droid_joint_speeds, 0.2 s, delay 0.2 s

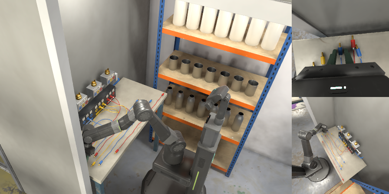R joints -43 42 65 19 59 -54, 523 435 819, 0 38 -93, 100 -1 0, 24. Torso joints 265. Base. Camera -249 1150 2256, 33 -68 -66, -88 -47 4

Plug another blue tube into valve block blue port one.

[0.01, 0.01, -0.01, 0.00, 0.01, -0.01, 1.00, 0.000, 0.000, 0.000, 0.00]
